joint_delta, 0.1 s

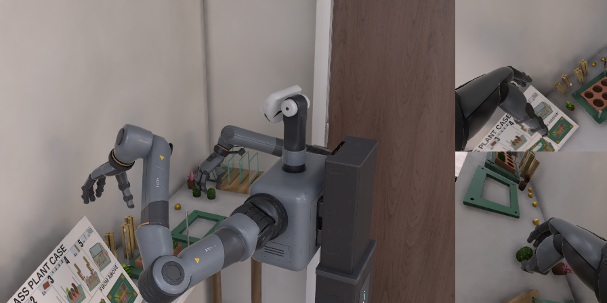R joints 13 67 -4 103 95 -76 -42, 534 -359 47, 0 0 -100, 50 86 0, 42, tips 16 17 124, 26 76 125, 6 76 124, -13 40 67. L joints 24 85 20 133 88 -99 48, 449 300 332, 0 0 -100, -100 0 0, 96, tips 17 13 122, 29 -106 123, 6 -107 125, -18 -107 121. Torso joints 575. Camera -452 1290 1015, 44 -81 -39, -88 -47 -3

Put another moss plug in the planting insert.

R494493492497490509493501t500500500i500500500m500500500r500500500 L499500501500500500500500
